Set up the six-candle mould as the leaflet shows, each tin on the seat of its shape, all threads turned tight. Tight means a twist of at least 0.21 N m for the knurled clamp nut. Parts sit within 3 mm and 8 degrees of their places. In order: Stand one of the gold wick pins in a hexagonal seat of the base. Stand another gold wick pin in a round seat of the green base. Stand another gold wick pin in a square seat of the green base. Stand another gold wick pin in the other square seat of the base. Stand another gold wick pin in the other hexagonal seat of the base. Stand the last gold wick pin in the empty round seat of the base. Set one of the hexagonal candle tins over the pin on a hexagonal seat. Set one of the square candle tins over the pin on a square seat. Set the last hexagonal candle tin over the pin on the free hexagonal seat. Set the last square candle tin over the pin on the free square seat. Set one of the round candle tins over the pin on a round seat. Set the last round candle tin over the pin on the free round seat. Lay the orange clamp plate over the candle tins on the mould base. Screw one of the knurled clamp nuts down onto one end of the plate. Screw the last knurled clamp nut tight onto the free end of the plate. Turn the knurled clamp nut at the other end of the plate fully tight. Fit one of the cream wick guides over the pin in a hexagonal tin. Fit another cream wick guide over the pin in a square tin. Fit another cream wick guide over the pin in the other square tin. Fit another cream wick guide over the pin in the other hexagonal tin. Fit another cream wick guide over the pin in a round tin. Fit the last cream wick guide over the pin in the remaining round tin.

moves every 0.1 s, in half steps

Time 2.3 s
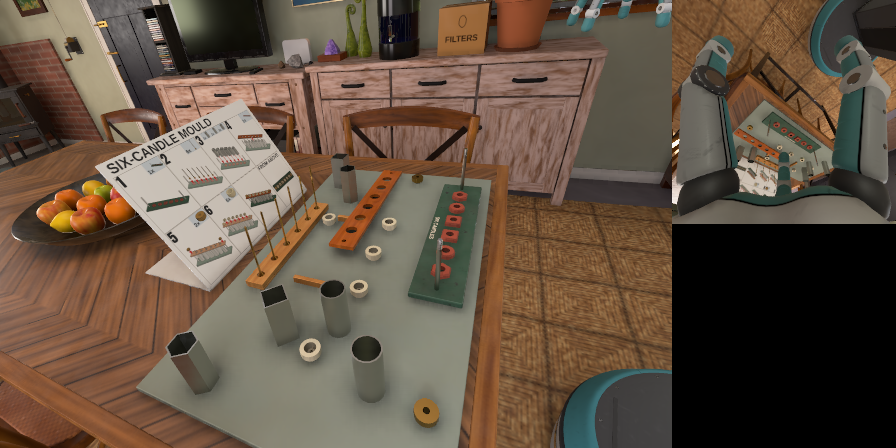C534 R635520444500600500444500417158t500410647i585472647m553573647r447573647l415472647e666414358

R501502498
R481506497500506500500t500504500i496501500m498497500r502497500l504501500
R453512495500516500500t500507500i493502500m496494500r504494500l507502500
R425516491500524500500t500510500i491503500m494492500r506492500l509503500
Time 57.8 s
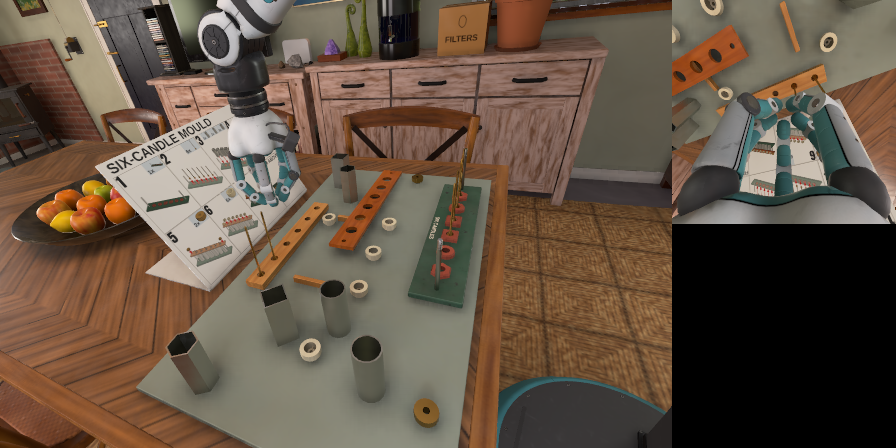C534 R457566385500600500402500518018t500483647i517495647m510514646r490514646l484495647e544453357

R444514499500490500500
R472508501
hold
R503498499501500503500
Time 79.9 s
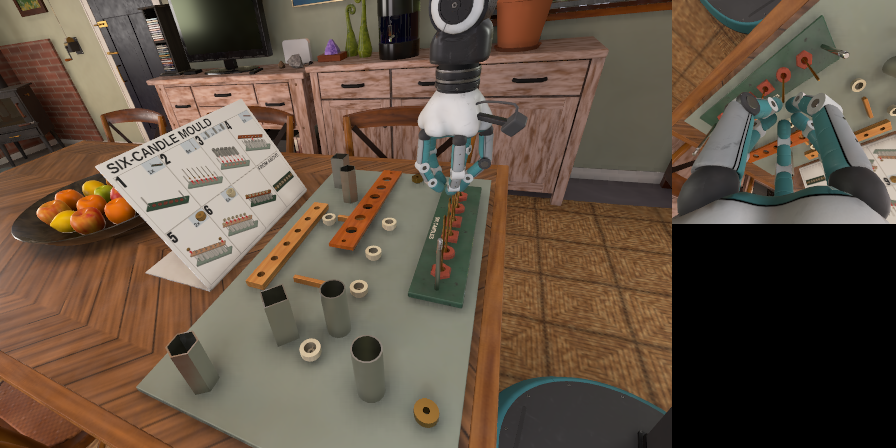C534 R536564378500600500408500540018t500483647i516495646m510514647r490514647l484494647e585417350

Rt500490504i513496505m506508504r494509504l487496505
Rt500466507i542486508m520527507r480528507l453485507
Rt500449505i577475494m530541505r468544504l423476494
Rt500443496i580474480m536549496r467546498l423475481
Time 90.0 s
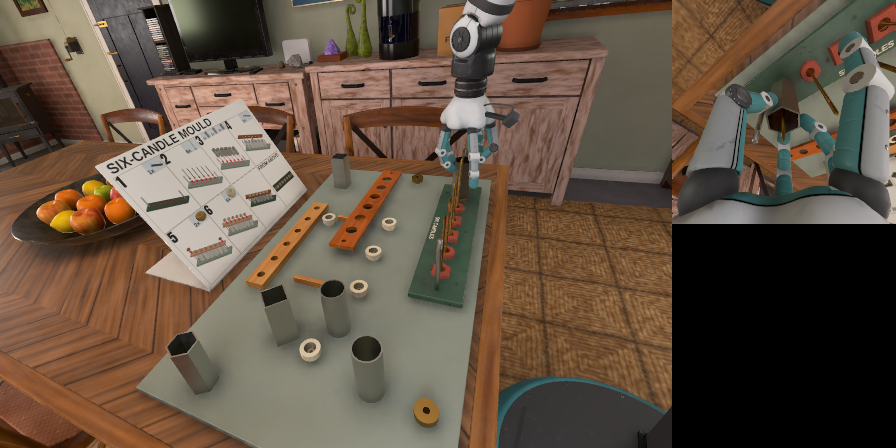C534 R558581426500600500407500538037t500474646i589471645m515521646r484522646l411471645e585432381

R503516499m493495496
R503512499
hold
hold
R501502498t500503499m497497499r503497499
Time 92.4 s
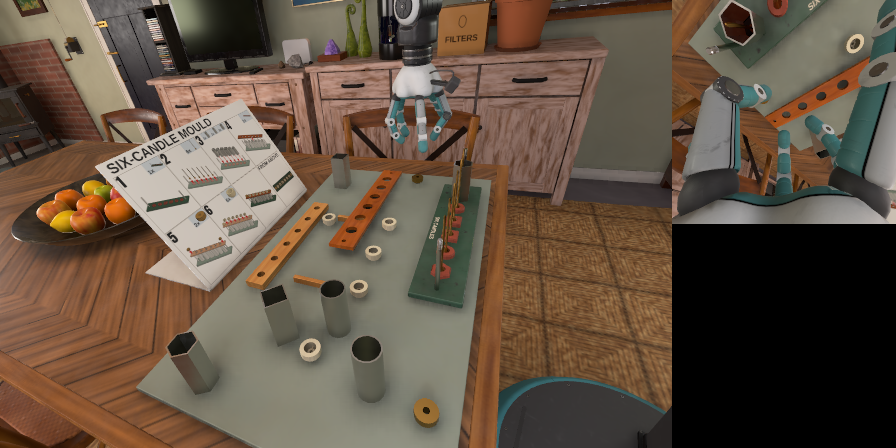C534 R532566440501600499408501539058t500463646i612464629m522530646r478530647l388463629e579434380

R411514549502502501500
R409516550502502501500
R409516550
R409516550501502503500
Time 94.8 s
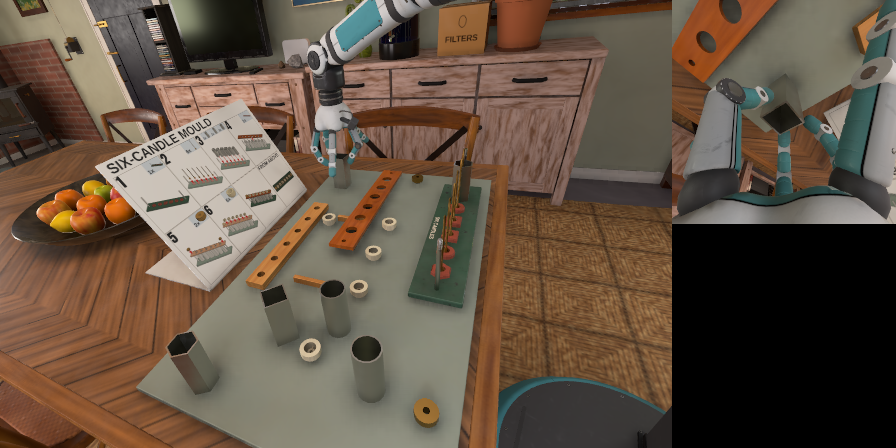C534 R487586465500600500409500542050t500467646i613463629m520527646r481527646l389464630e554491396

Rt500506501m496495501r502497501
Rt500509500i502499498m494492500r503496500
Rt500504500m497496500r503496500
Rt500501500r503495500
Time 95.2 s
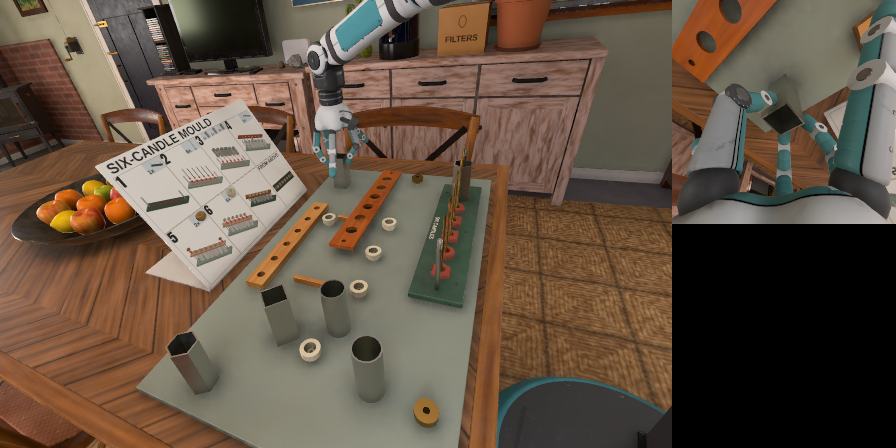C534 R487586465500600500409500542040t500472647i610464631m516523647r483523647l389464631e554491396

Rt500503498m498497498r502498498l499499499
Rt500508496i499500501m497495497r502496497l501500501
Rt500511496i495502504m496493497r503495497l505501504
Rt500509496i493503506l507503506
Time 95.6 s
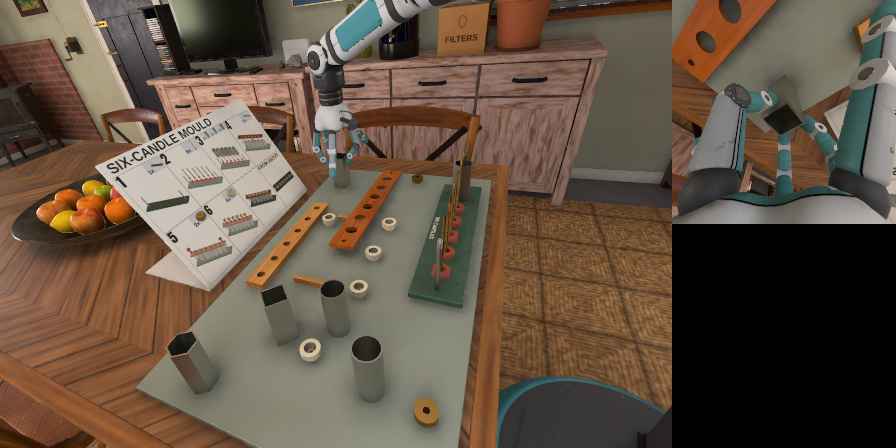C534 R487586465500600500409500542038t500474646i608465634m515522646r484522646l392465633e554491396

Ri494502505l507502505
Ri494502505m497493497l506502505
Ri494502504r503494498l506502504
R501494498i496501503l506502504
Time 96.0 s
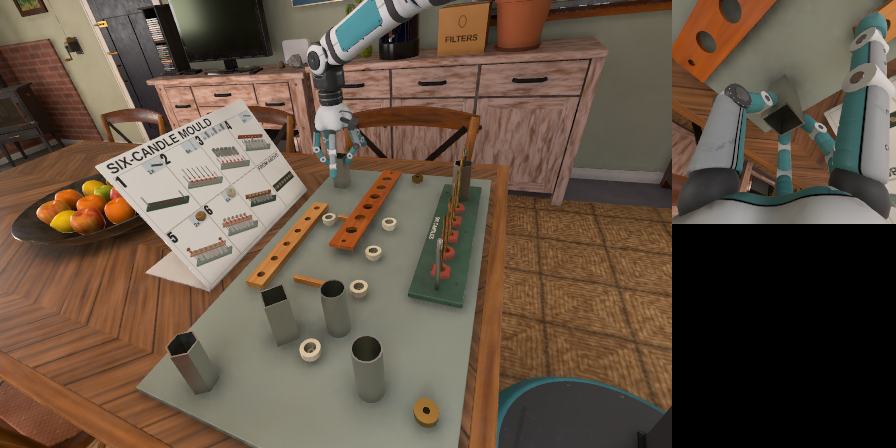C534 R487586465500600500409500542038t500474646i602467639m515522646r484522646l398467638e554491396

R501466498
R503432499i497501502m498493497r502494497l505502503
R503406499i499500500l505502503
R504394497
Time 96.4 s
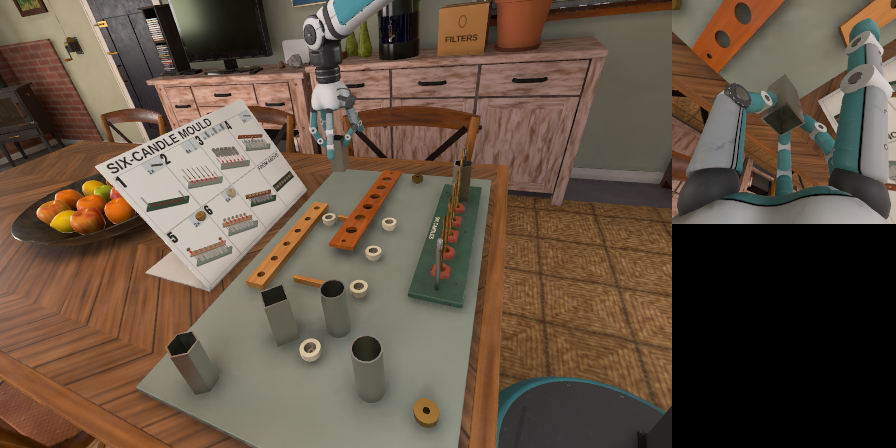C534 R487570465500600500409500542037t500473646i598468641m515522646r485522646l405469643e555482395

R506390494i499500501l503501502
R514396487i496502503r501494498l502501501
R528414470i496502502
R543434455i501500499l501500500
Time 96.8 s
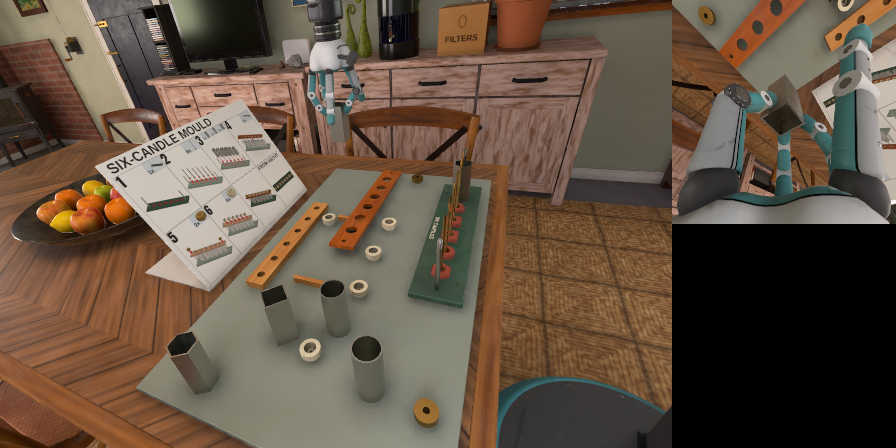C534 R491549461500600500409500542037t500473646i593470644m515522646r484522646l408470644e559464391

R555454441
R567470432m499493497l502500501
R574480424
R576482421498498499500
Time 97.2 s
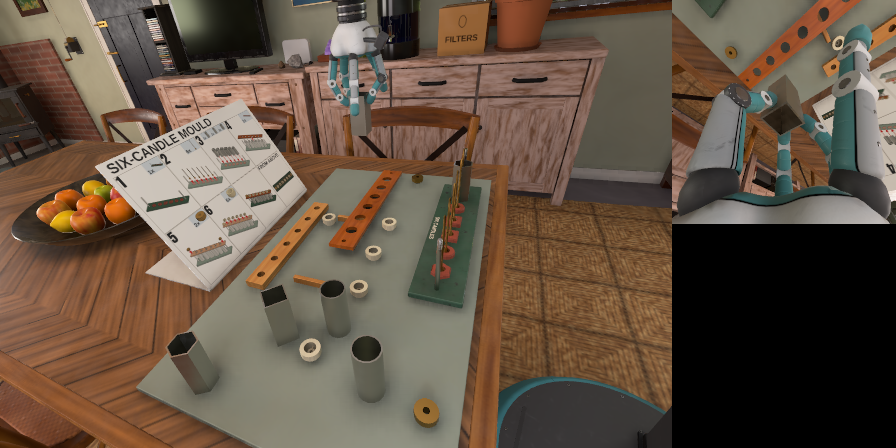C534 R505543446500600501409499542037t500473646i594470644m516521646r484522646l410470645e569441380

R577484419
R577484419
R577484419
R576482421
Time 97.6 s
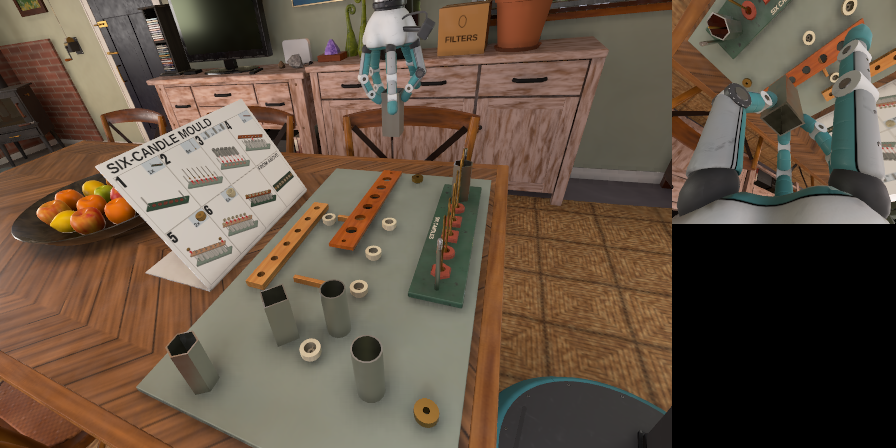C534 R520540430500600500409499541037t500473646i595469643m516521646r484522646l410471645e581425368

R576482421498498499500
R577484419
R576490421
R576498421
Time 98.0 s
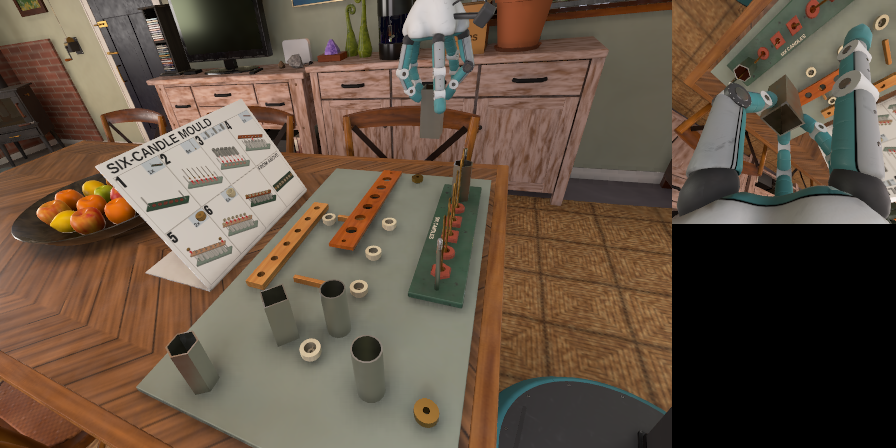C534 R538536411500600500408499540037t500473646i595469643m516521646r484522646l410471645e594415354

R564524433
R547560453
R527588476
R511602492
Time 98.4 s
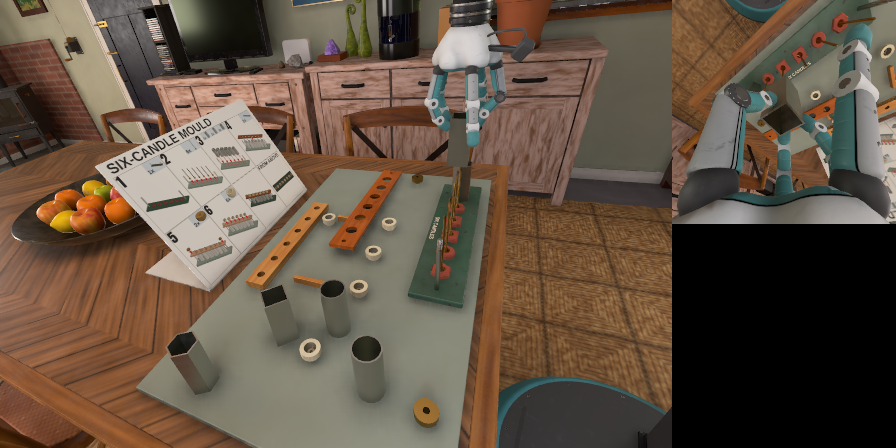C534 R547550402500600500408500540037t500473646i595469643m516521646r484522646l410471645e597414351

R503606499500498500500
R503604499
R503596499t500510496m500493498r500494498
R503582499
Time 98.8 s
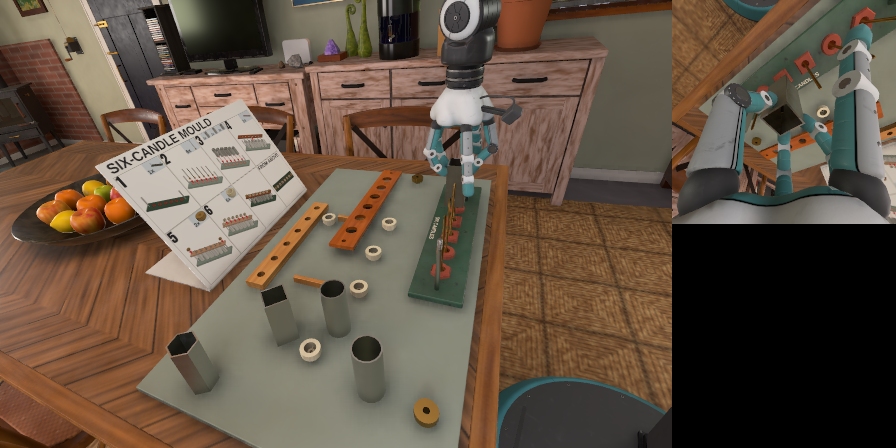C534 R547569402500600500408500539037t500473646i595469643m516521646r484522646l410471645e585422363

R503556499
R502526501
hold
hold
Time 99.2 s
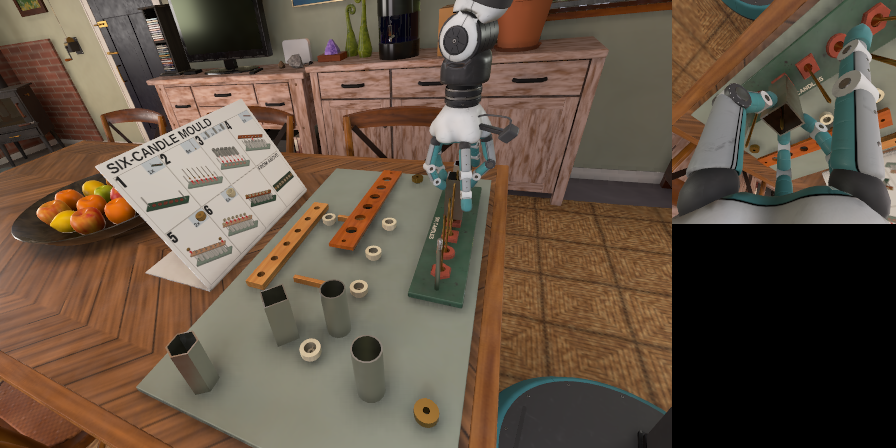C534 R547577402500600500408500539038t500473646i595469643m516521646r484522646l410471645e580426368

hold
hold
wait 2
R503510499500502500500
R505518498500504500500
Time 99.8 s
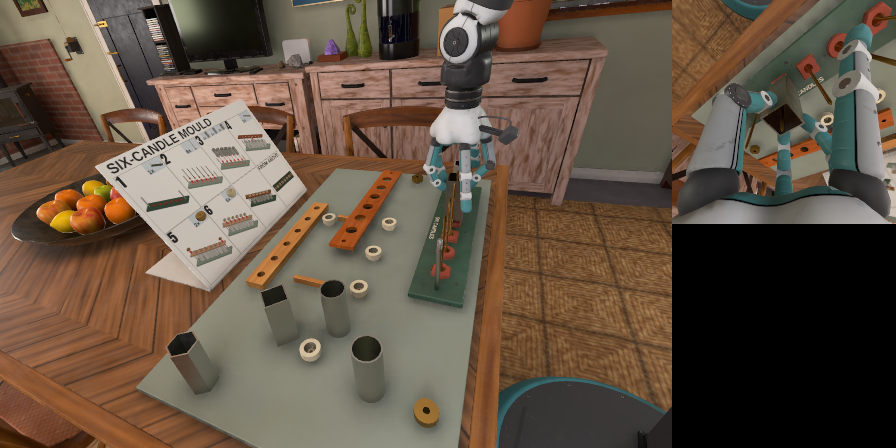C534 R547578402500600500408500540038t500473646i595469643m516521646r484522646l410471645e580426368

R503520499
R503518499
R503518499
R502516501
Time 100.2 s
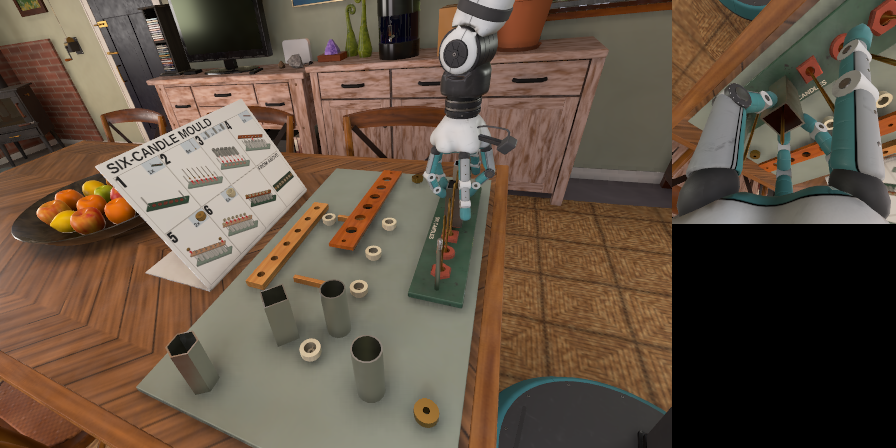C534 R547582402500600500409500541038t500473646i595469643m516521646r484522646l410471645e578428370

R502510501
R503504499
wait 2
Rt500507497i504499497m500495499r499495499
Rt500502499i501499499m500498500r500498500
R503500499t500499500i501500500m501500500r500501500
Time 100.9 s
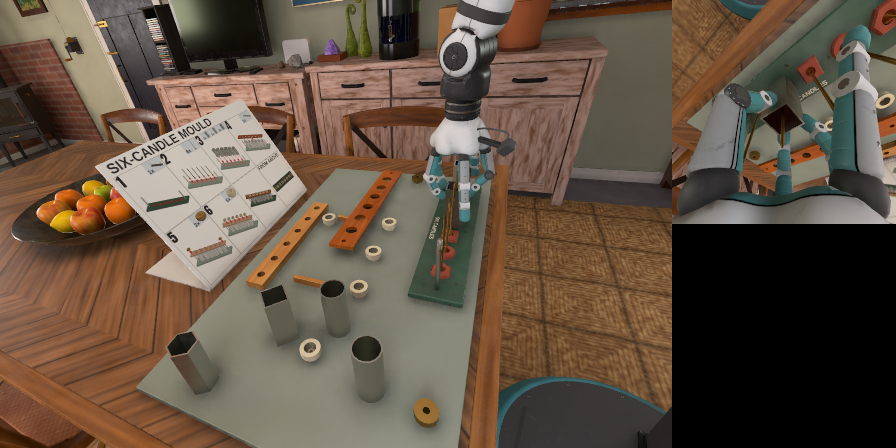C534 R547582402500600500409500541039t500473646i593470644m516522646r484522646l410471645e577429371

Rm501500500
Rt500499500m501501500r499501500
hold
Rt500497500i503499498m503503500r497503500l496499498
Rt500495500i508497495m504504500r496504500l490497494
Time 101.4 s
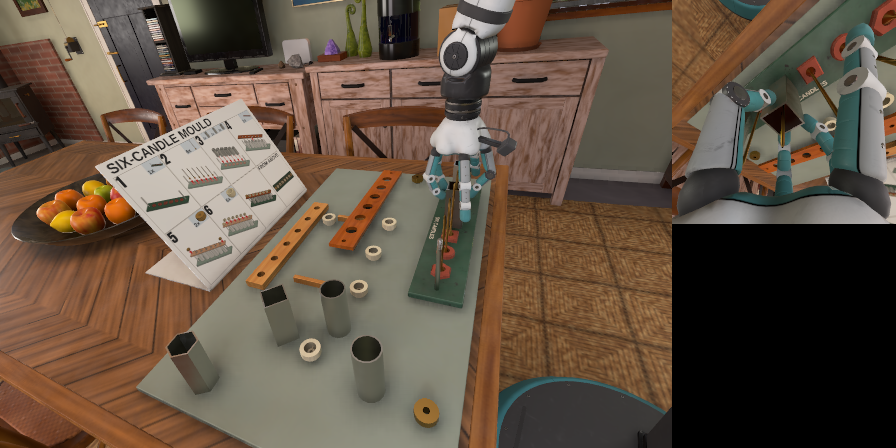C534 R547582402500600500409500541043t500470647i596469643m517523647r483524646l410470645e577429371

Ri509497493m503504500l484495490
Ri508497494l484495489
R500496500i510496492l489496491
R500470500t500498500i510496491m501502500r499502500l493498494
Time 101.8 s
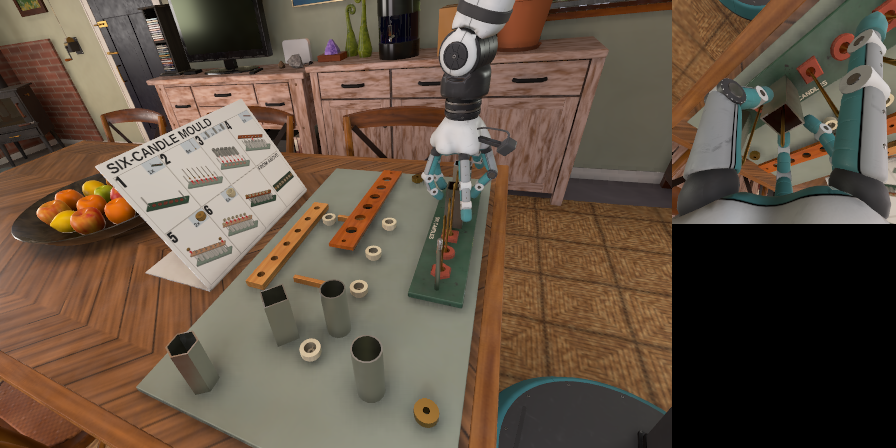C534 R547582402500600500409500541052t500466647i604466637m520527647r480527646l393465634e578428371

R497440496i507498494m501502500l495499496
R484424484i507498494l496499497
R464426471i507498494
R440452456i504499496
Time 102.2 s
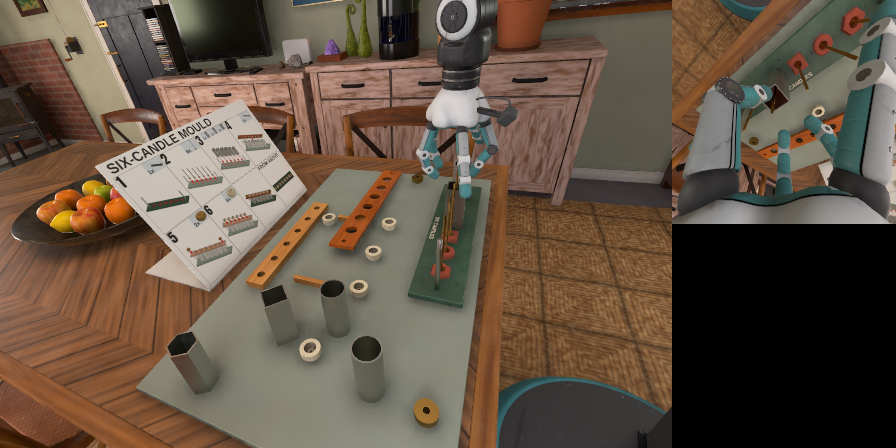C534 R543567399500600500409500541055t500464647i611464631m521529647r479529646l387464629e584421360

R421482445498498499500i502499498
R414502441
R415508439499498502500
R417510439499498502500
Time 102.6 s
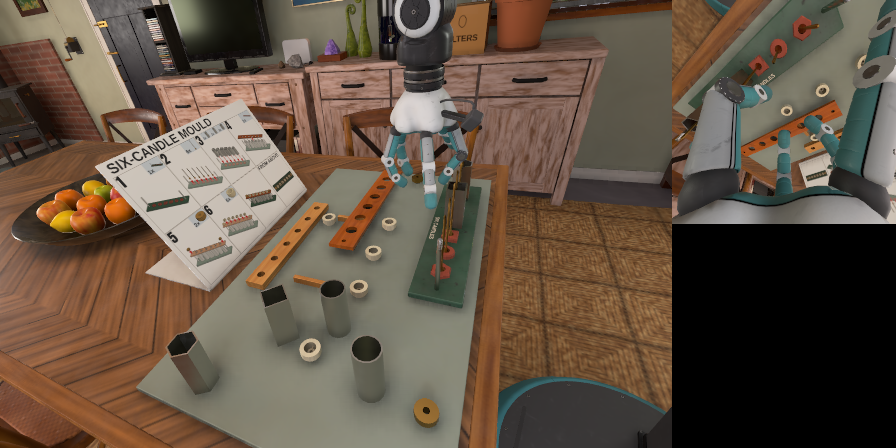C534 R525565386501600500408501540055t500464647i613463629m521529647r479529646l388464630e577422355

R417508439499498502500
R416508440499498502500
R416508440499498502500
R416510440
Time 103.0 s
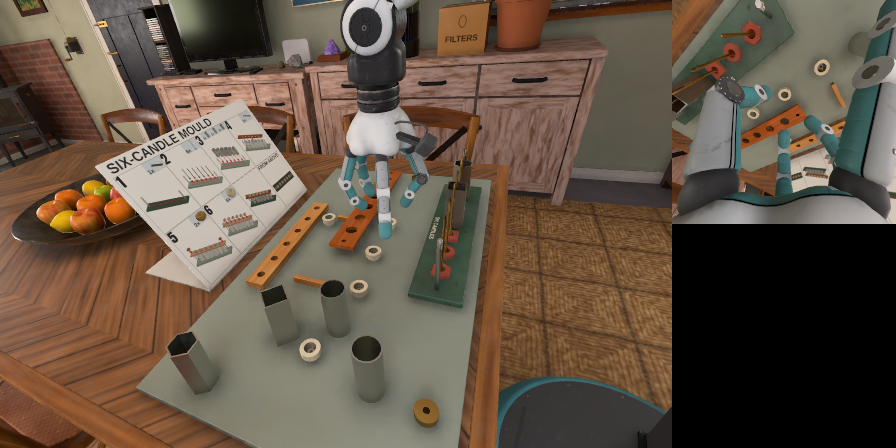C534 R506567373501600500408501539055t500464647i613463629m521529647r479529646l388464630e567427350

R416508440499498502500
R416508440
R418508441499498502500
R418508441
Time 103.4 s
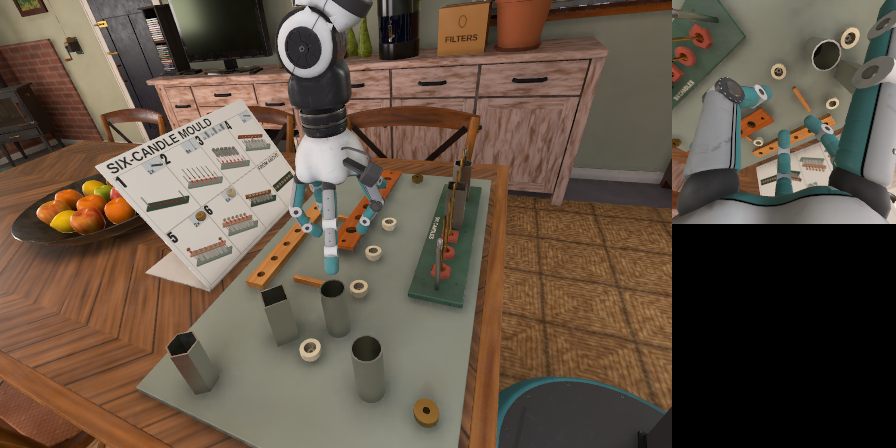C534 R490568361501600500407501538055t500464647i613463629m521529647r479529646l388464630e557434344

R416508440499498502500
R417508439499496502500
R417508439
R416506440499498502500
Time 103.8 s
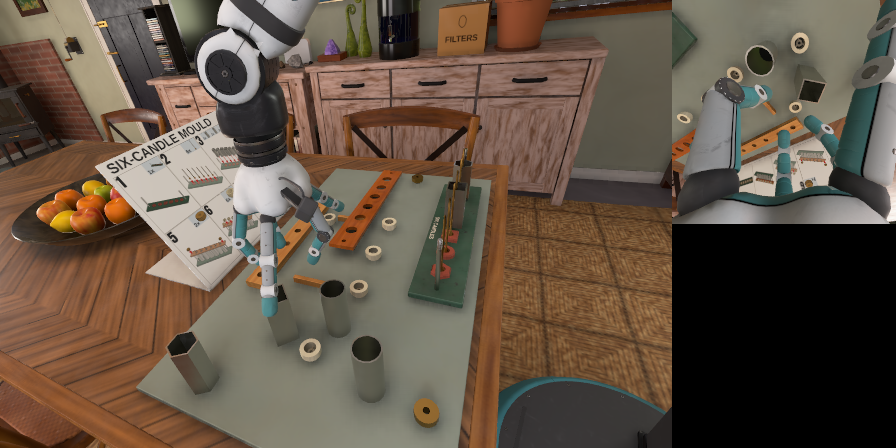C534 R469570346501600500407501536055t500464647i613463629m521529647r479529646l388464630e547443338

R418506441
R418508441499498502500
R416508440
R416508440499498502500
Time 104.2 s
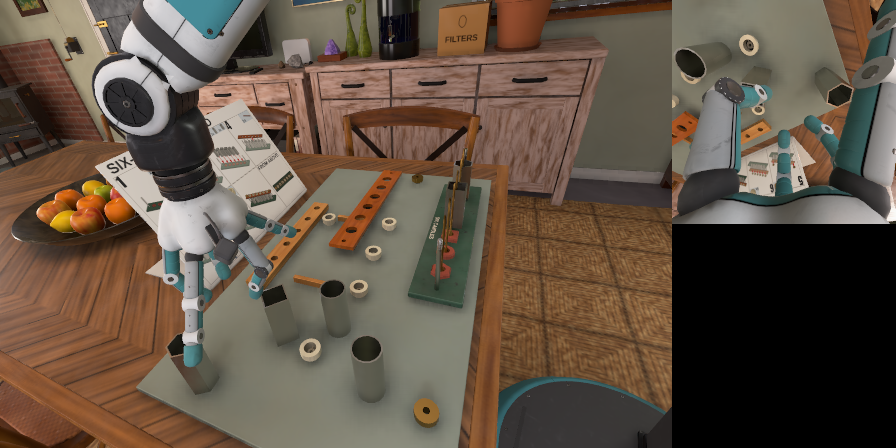C534 R452571334501600500406501535055t500464647i613463629m521529647r479529646l388464630e537457332

R422508443
R436516454501498503500
R457520467
R479514484
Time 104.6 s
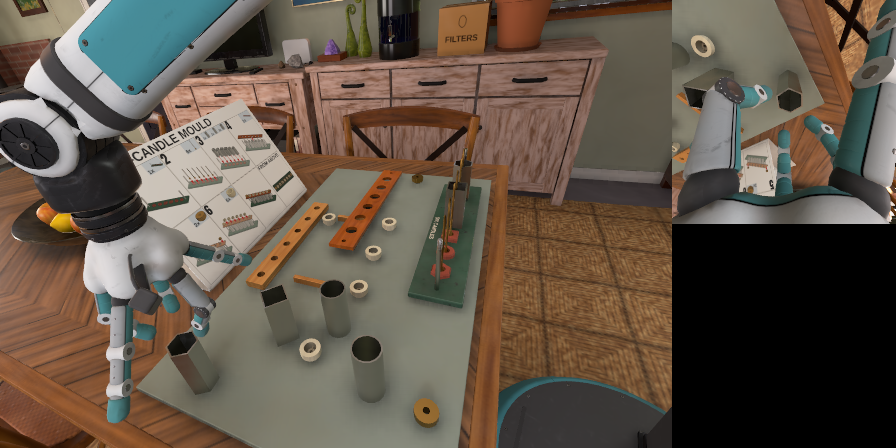C534 R436574323501600500406501534055t500464647i613463629m521529647r479529646l388464630e530475327

hold
R502500501
hold
hold
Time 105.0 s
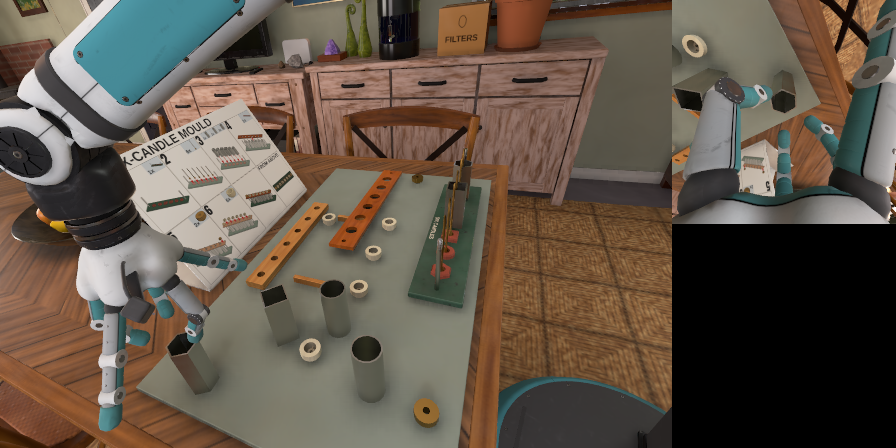C534 R434575322500600500406500534055t500464647i613463629m521529647r479529646l388464630e530476327

R503522499
R503542499t500502500m499499500r501499500
R504550500r500499500
R502542501t500504499i499501501m498497499r502498499
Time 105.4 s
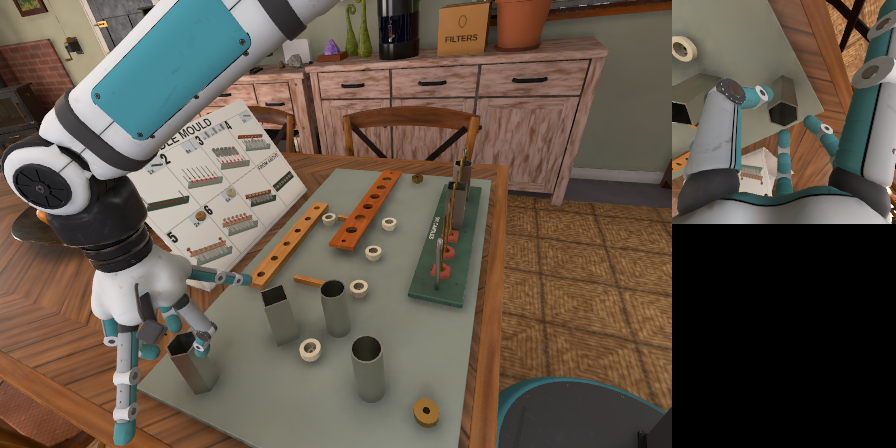C534 R435584321500600500406500534053t500466647i613463629m520528647r479528646l388464630e529481327

R502526501t500501500i500501500m499499500r500499500
Rr500501500
Rt500503499i499500500m498498499r501498500l501500500
Rt500501500i501499499m500499500r500500501l499500499
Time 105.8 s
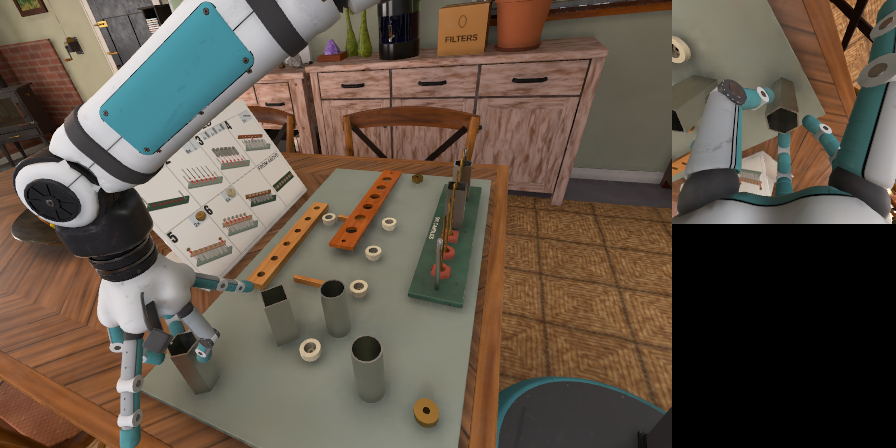C534 R434586322500600500406500534051t500467646i612464630m519527646r480528646l388464630e528483327

Rt500504500m498497500r502497500
Rt500506501m496495501r504495501l497499497
Rt500504500m495493500r506492500
Rt500505500m497496500r503496500
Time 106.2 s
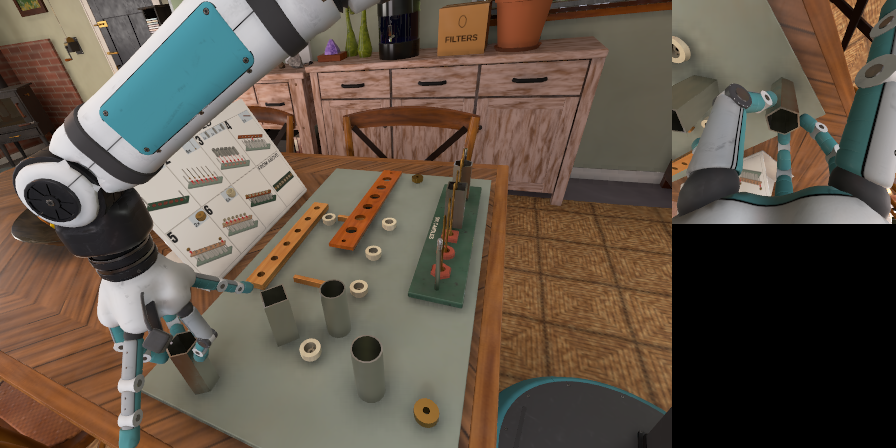C534 R434586322500600500406500534040t500473647i613463629m516522647r483523647l390464631e528483327

Rt500501500
Rt500504498i499501501r502498498l498499498
Rt500507496i496501503m496496497r504495497l501500500
Rt500510495i494502505m495494496r505493496l504501503
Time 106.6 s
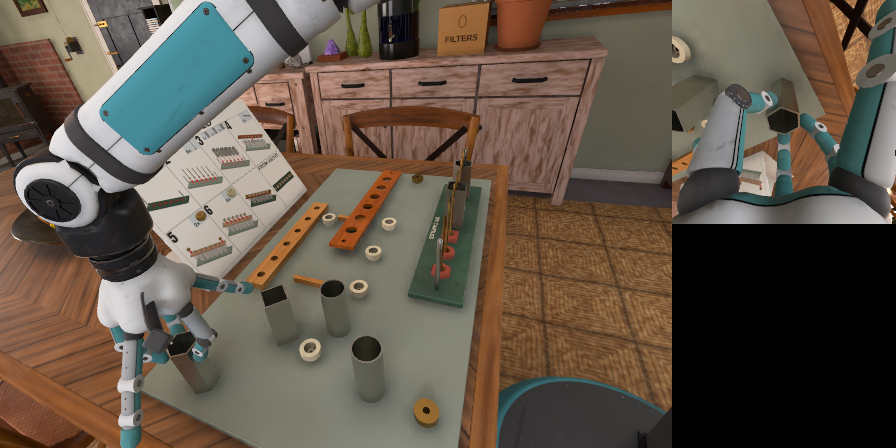C534 R434586322500600500406500534038t500474646i612464630m516521647r484522647l390464632e528483327

Ri494502505l506502505
Rt500508497i494502505l505502504
Ri494502505r505494497l503501502
Ri494502505
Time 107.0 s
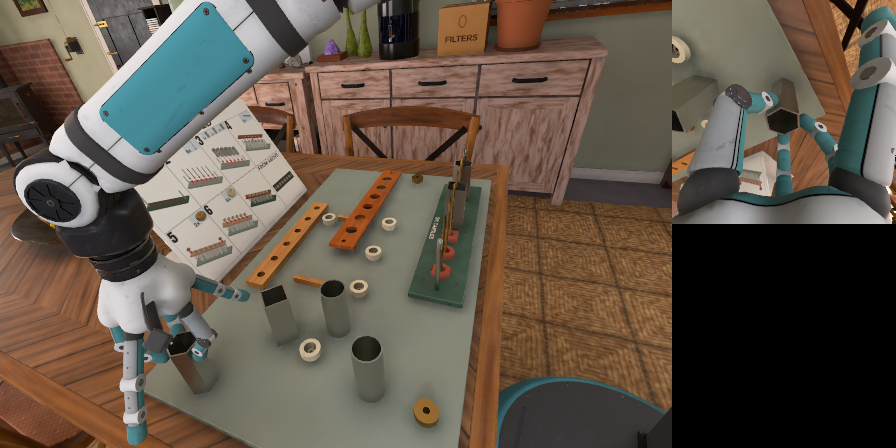C534 R434586322500600500406500534036t500474646i604466637m515521646r484522646l401468641e528483327

Ri494502504
Ri494502504l498499499
Ri493502504
R504498500i493502504
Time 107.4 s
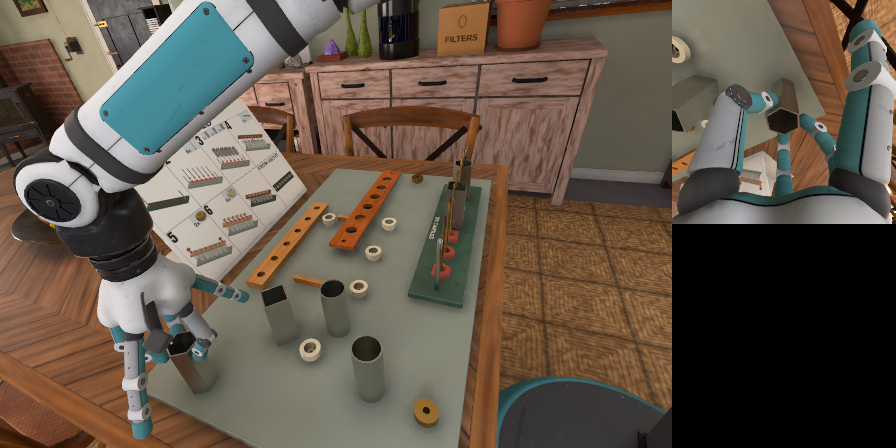C534 R434586322500600500406500534036t500474646i596469642m515521646r484522646l401468641e528483327

hold
Ri495502502
R504500502
Ri497501501r506494497l501500500
R504482502
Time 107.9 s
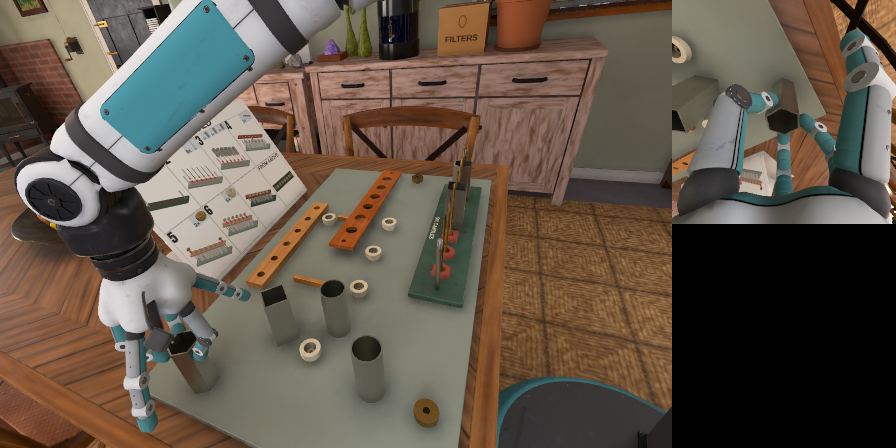C534 R435586322500600500406500534036t500474646i590471644m515521646r484522646l401467640e528483327

R503450499l502501501
R503420499l504502503
R504402500l505502503
R505394503
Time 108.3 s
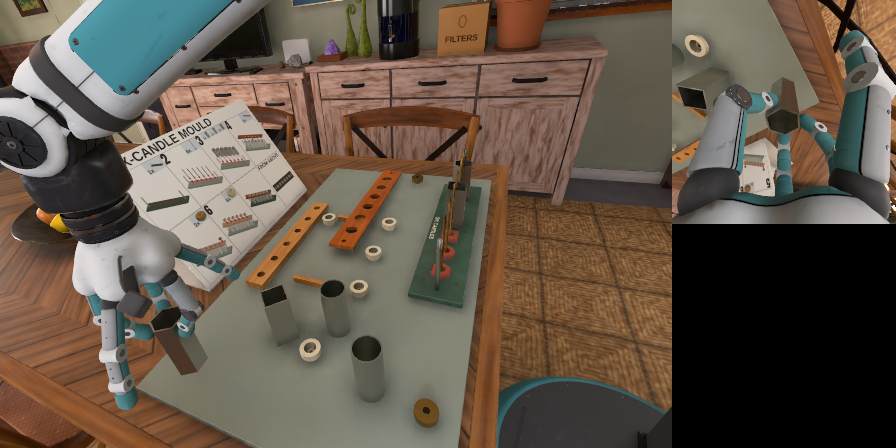C534 R435570322499600500406499534037t500475646i590471645m516521646r484522646l404469642e531473327

R509394505l501500500
R526404510l501500500
R552418522m495495498l502501501
R576440532498502499500
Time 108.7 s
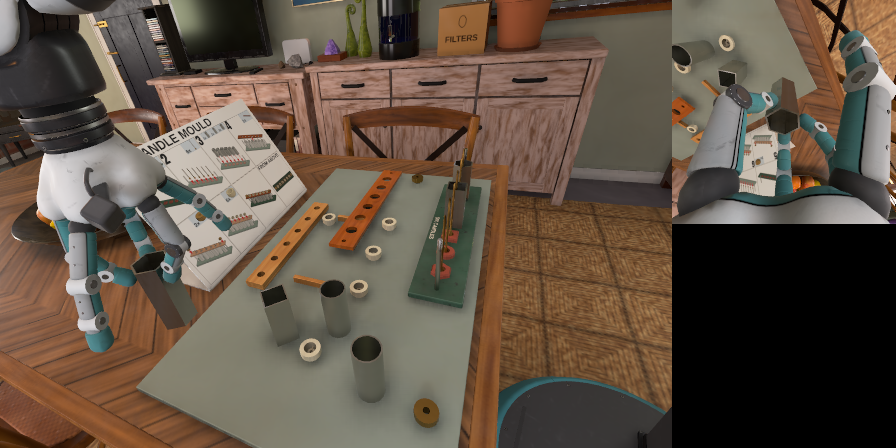C534 R438552323499600500406499534036t500475646i590471645m516521646r484522646l407470643e538456328

R591464538l503501501
R598482542501502498500
R599486543
R599488543501502498500
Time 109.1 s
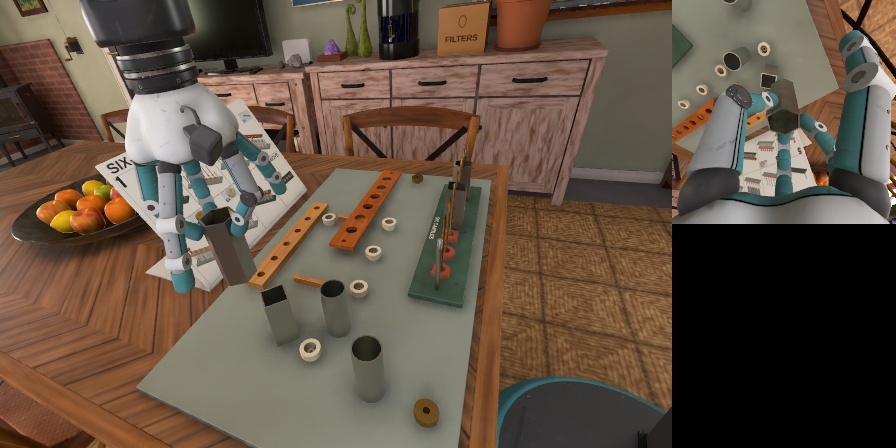C534 R460544333499600500406499535037t500475646i589471645m516521647r484522646l410471645e552437332

R599488543
R599488543
R599486541500502500500m494495497l501500501
R599488541
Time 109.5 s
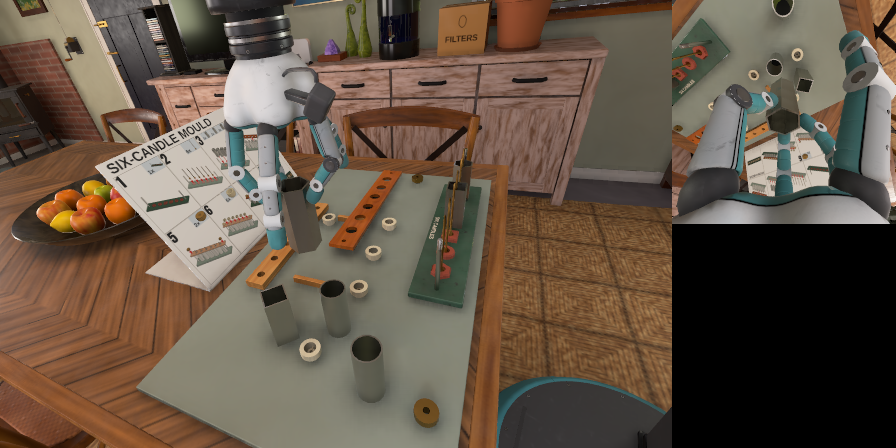C534 R481541342499600500407499536037t500475646i589471645m516521647r484522646l410471645e567424336

R599488543501502498500
R599488543
R599488543499502497500
R599488543499504497500
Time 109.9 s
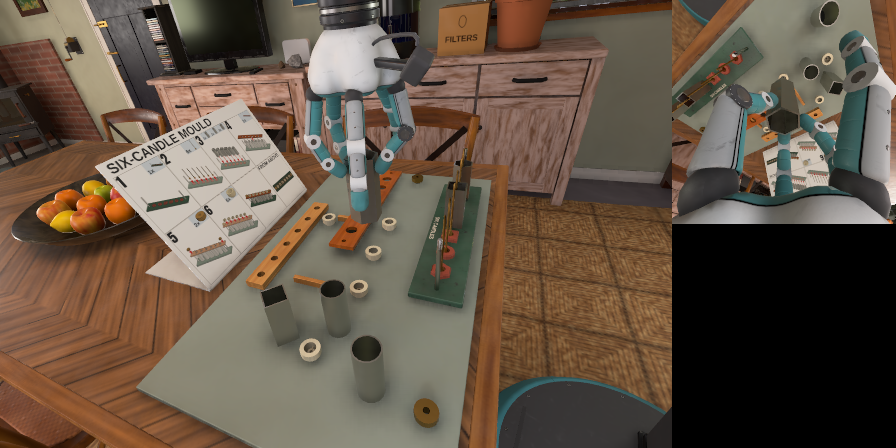C534 R502538352500600500407500537037t500475646i589471645m515521647r484522647l411471645e583416338

R598488542
R598494542
R598504542501502498500
R583528536
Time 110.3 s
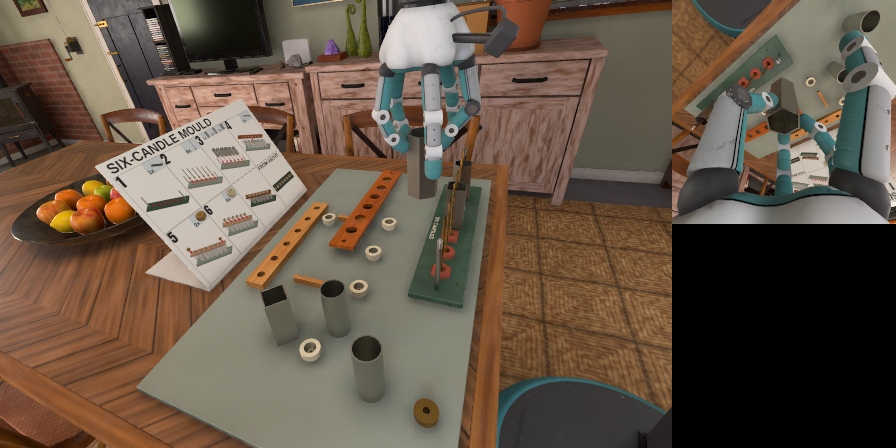C534 R523537361500600500408500539037t500475646i589471645m515521647r484522647l411471645e599412337

R559560526
R533588516
R512598507
R504600502
